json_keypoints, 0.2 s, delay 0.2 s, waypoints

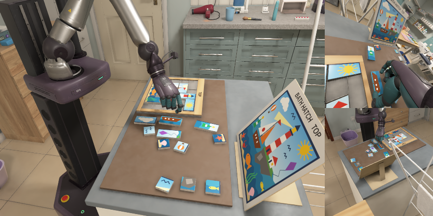R 490 129 59, 0 0 -100, 93 -37 0, 36, tips 14 12 113, 15 82 114, 6 43 74, -10 40 66, -21 39 60. Camera 883 -477 579, -48 66 -58, 83 55 -5
{"arm": {"points": [490.6, 128.5, 179.0, 464.0, 139.0, 59.1, 516.4, 118.2, 58.9], "thumb": [13.8, 11.6, 113.3], "index": [15.3, 82.5, 114.5], "middle": [6.4, 43.5, 73.9], "ring": [-9.6, 39.8, 65.9], "little": [-21.4, 38.8, 59.7]}}

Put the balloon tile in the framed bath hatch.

{"arm": {"points": [549.4, 64.1, 176.8, 532.4, 86.1, 56.7, 566.9, 41.3, 56.9], "thumb": [14.8, 10.6, 113.3], "index": [15.3, 82.9, 114.5], "middle": [5.7, 43.9, 74.1], "ring": [-9.7, 39.9, 66.0], "little": [-21.0, 39.5, 59.5]}}
